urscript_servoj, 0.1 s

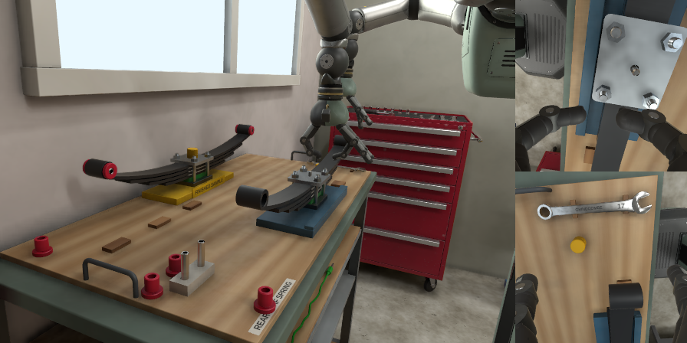R joints 117 54 -125 119 -72 7 -29, 456 -300 188, 0 -1 -100, -100 0 0, 126, tips 0 -74 146, 23 98 133, 0 73 147, -23 102 129. L joints 100 19 -111 118 -70 2 11, 400 58 138, -4 0 -100, 100 8 -4, 25, tips 0 22 129, 23 -102 129, 0 -21 131, -23 -102 129. Torso joints 805. Base. Camera 183 967 343, 39 -88 -26, -91 -42 5
servoj([2.0417, 0.9469, -2.1897, 2.0713, -1.2520, 0.1261, -0.5109]) # right
rq_move(0) # right
set_thumb([0.000, -0.074, 0.146]) # right
set_index([0.023, 0.098, 0.133]) # right
set_middle([0.000, 0.073, 0.147]) # right
set_ring([-0.023, 0.102, 0.129]) # right
servoj([1.7428, 0.3380, -1.9438, 2.0550, -1.2162, 0.0388, 0.1998]) # left
rq_move(203) # left
set_thumb([0.000, 0.022, 0.129]) # left
set_index([0.023, -0.102, 0.129]) # left
set_middle([0.000, -0.021, 0.131]) # left
set_ring([-0.023, -0.102, 0.129]) # left
set_torso([0.805])
set_base([0.000, 0.000, 0.0000])

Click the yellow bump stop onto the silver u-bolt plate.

servoj([2.0376, 0.9449, -2.1902, 2.0681, -1.2493, 0.1237, -0.5120]) # right
set_thumb([0.000, -0.075, 0.145]) # right
set_index([0.023, 0.102, 0.129]) # right
set_ring([-0.023, 0.102, 0.130]) # right
servoj([1.7453, 0.3503, -1.9458, 2.0577, -1.2165, 0.0398, 0.1899]) # left
rq_move(204) # left
set_middle([0.000, -0.021, 0.130]) # left
set_ring([-0.023, -0.102, 0.130]) # left
set_base([0.000, 0.000, 0.0001])
